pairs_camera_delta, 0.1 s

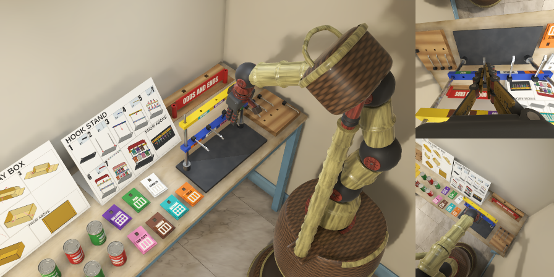R 93 -78 1714, -12 45 89, -71 58 -39, 4. Base. Camera 1481, 1 -63 -78

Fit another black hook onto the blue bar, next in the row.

position x=-2 y=+1 z=+4 rotation rx=+1.8 ry=+0.7 rz=-0.5 grip=-4 | base forward=+0 left=+0 turn_left=+0.0
